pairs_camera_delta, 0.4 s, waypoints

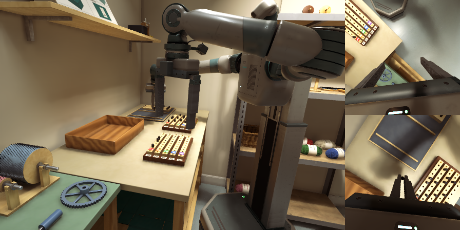R -125 -56 1429, -10 87 49, 98 -1 21, 11. L 3 9 596, -5 96 26, 64 23 -74, 128. Base. Camera 1229, 5 -96 -26

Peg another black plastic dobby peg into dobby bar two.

R: position x=+28 y=+46 z=-165 rotation rx=-0.6 ry=+9.5 rz=+2.8 grip=-4 | L: position x=+0 y=+1 z=-1 | base forward=+0 left=+0 turn_left=+0.0
